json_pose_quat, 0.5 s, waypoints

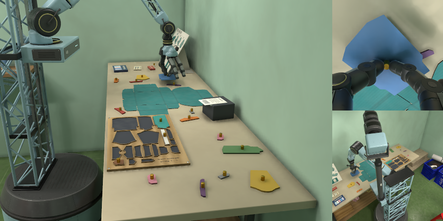R 695 288 60, 1 0 -100, 72 -70 1, 7, tips 0 -18 175, 30 104 172, 0 12 178, -30 102 173. Base. Camera 649 -1738 582, 2 93 -36, 100 -2 0
{"arm": {"position": [0.695, 0.288, 0.060], "rotation": [0.001, 0.921, 0.390, 0.004], "gripper": 0.007, "thumb": [0.000, -0.018, 0.175], "index": [0.030, 0.104, 0.172], "middle": [0.000, 0.012, 0.178], "ring": [-0.030, 0.102, 0.173]}, "base": [0.000, 0.000, 0.000]}

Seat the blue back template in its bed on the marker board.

{"arm": {"position": [0.650, 0.139, 0.061], "rotation": [0.003, 0.919, 0.395, -0.001], "gripper": 0.000, "thumb": [0.000, -0.010, 0.172], "index": [0.030, 0.096, 0.176], "middle": [0.000, -0.002, 0.172], "ring": [-0.030, 0.095, 0.176]}}
